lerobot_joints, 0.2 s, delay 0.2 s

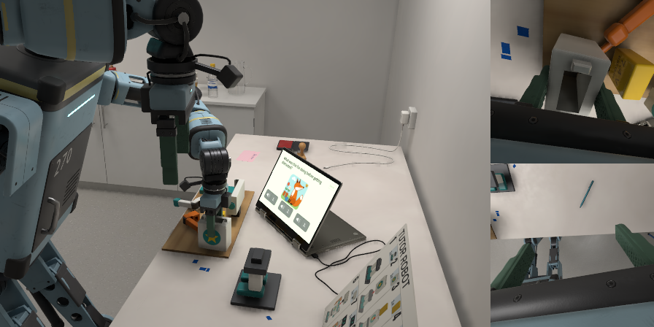R joints 3 134 30 103 132 -88 30, 409 -346 491, 0 0 -100, 0 -100 0, 110. L joints 90 39 -100 106 69 -74 57, 420 171 68, 0 0 -100, 25 97 0, 54. Torso joints 467. Base. Camera 520 -991 757, -1 92 -39, 100 2 1
{"right_j1.pos": 3.0, "right_j2.pos": 133.7, "right_j3.pos": 30.2, "right_j4.pos": 103.2, "right_j5.pos": 132.4, "right_j6.pos": -87.8, "right_j7.pos": 30.3, "right_grip.pos": 100, "left_j1.pos": 90.3, "left_j2.pos": 39.1, "left_j3.pos": -100.5, "left_j4.pos": 106.5, "left_j5.pos": 69.4, "left_j6.pos": -73.6, "left_j7.pos": 57.2, "left_grip.pos": 49, "t1.pos": 466.6, "forward.pos": 0.0, "left.pos": 0.0, "turn_left.pos": 0.0}

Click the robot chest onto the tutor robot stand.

{"right_j1.pos": 3.0, "right_j2.pos": 133.7, "right_j3.pos": 30.2, "right_j4.pos": 103.2, "right_j5.pos": 132.4, "right_j6.pos": -87.8, "right_j7.pos": 30.2, "right_grip.pos": 100, "left_j1.pos": 94.4, "left_j2.pos": 39.8, "left_j3.pos": -98.3, "left_j4.pos": 109.7, "left_j5.pos": 73.5, "left_j6.pos": -77.6, "left_j7.pos": 56.0, "left_grip.pos": 40, "t1.pos": 466.7, "forward.pos": -0.1, "left.pos": 0.2, "turn_left.pos": 0.0}
